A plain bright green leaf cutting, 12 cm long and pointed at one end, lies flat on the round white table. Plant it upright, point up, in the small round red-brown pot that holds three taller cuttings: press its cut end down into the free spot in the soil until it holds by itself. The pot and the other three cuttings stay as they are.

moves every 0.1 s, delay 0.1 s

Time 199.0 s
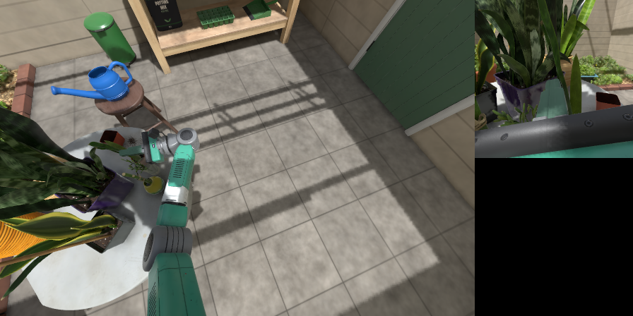C569 R399628306403493475477479595000e455618235

R501499498
R500500498
R498500498
R497499499
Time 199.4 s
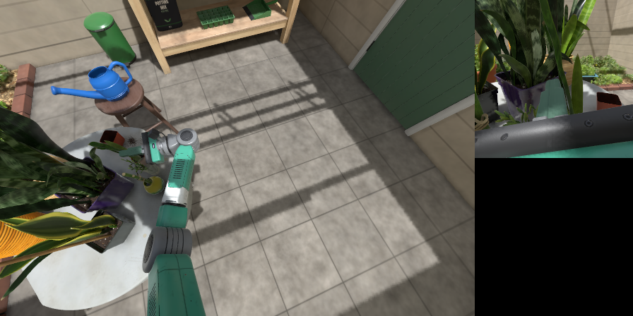C569 R399628305403493475477479595000e455618235

R497499499
R498500500
R498500502
R499500503
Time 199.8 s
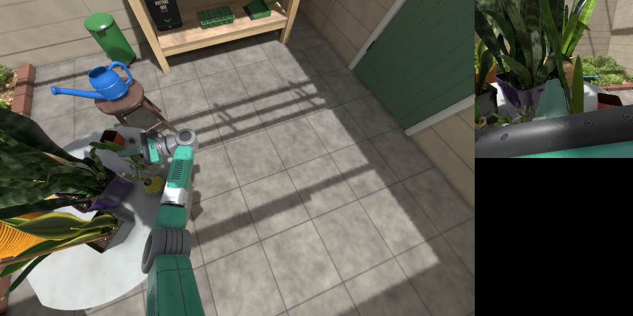C569 R398628305403493475477479595000e454618234

R499500503
R499501503
R499500503
R499500503
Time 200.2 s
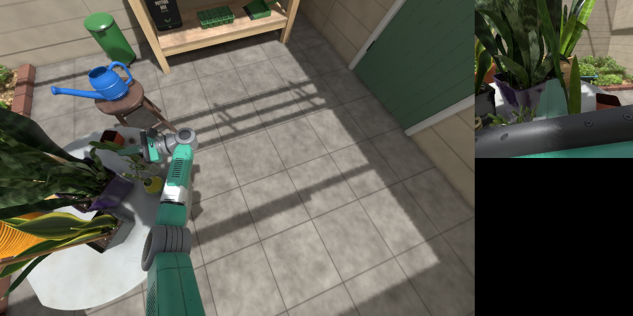C569 R397628307403493475477479595000e455617236

R499500502
R499500502
hold
R500501502
